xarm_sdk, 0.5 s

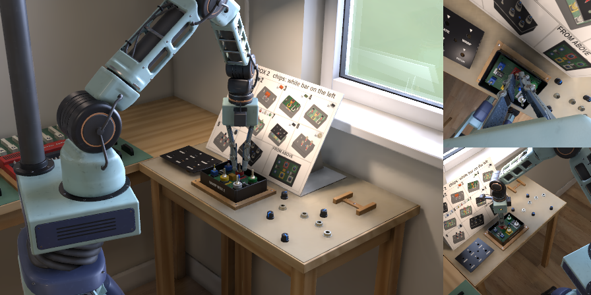R 473 261 875, 0 0 -100, 92 -39 0, 13. Base. Camera -163 -1256 1650, 33 85 -41, 93 -36 0
arm.set_servo_cartesian([473.2, 261.0, 875.0, -179.9, -0.3, 67.3])
arm.set_gripper_position(80)
base.move(0.0, 0.0, 0.0)

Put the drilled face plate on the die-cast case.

arm.set_servo_cartesian([450.7, 315.3, 916.9, -179.9, -0.5, 73.5])
arm.set_gripper_position(344)
base.move(0.1, 0.1, 0.0)
